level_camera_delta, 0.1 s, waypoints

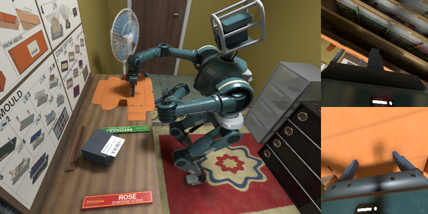R -118 619 894, -2 100 -1, 11 -1 -99, 100. L 44 648 821, -75 65 12, 11 29 -95, 0. Base. Camera 634, 7 64 77, 99 -11 0

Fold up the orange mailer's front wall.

R500512500500499501500 L479460499500500499501 B500500500
